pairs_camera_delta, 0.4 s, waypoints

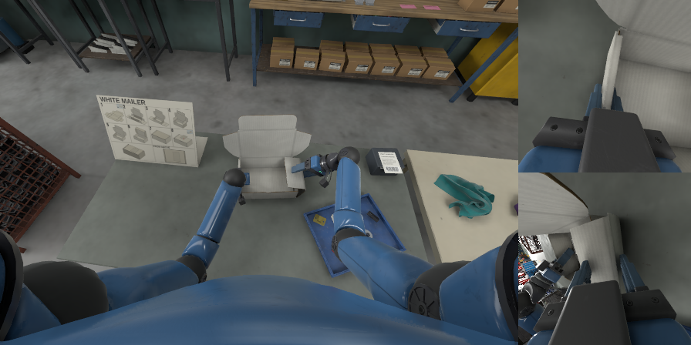R 173 -1 899, -66 24 72, 75 34 57, 55. L -87 31 942, -1 4 100, 100 -3 2, 13. Base. Head 0 58. Camera 841, 0 -53 -85

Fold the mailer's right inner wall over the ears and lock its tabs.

R: position x=-14 y=-1 z=-1 rotation rx=+1.8 ry=+3.6 rz=-0.7 grip=-1 | L: position x=+1 y=+3 z=+6 rotation rx=+0.8 ry=+0.4 rz=+0.2 grip=-10 | base forward=+0 left=+0 turn_left=+0.0
